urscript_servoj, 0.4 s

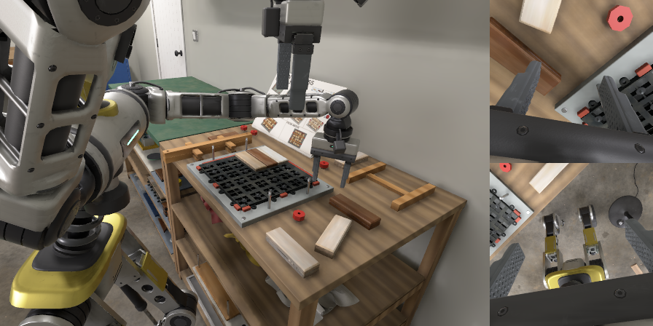R joints 152 15 -121 75 -32 100 -133, 395 -86 1258, 0 0 -100, 0 -100 0, 110. L joints 84 17 -70 58 75 -102 -80, 571 128 966, 0 0 -100, -88 48 0, 64. Torso joints 392. Base. Camera 301 -531 1364, 5 88 -46, 100 -5 2
servoj([2.6497, 0.2695, -2.1169, 1.3018, -0.5646, 1.7539, -2.3138]) # right
rq_move(0) # right
servoj([1.4608, 0.2951, -1.2248, 1.0209, 1.3138, -1.7804, -1.3936]) # left
rq_move(106) # left
set_torso([0.392])
set_base([0.000, 0.000, 0.0000])

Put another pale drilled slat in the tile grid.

servoj([2.6495, 0.2698, -2.1167, 1.3013, -0.5654, 1.7548, -2.3143]) # right
set_base([0.000, 0.000, -0.1481])
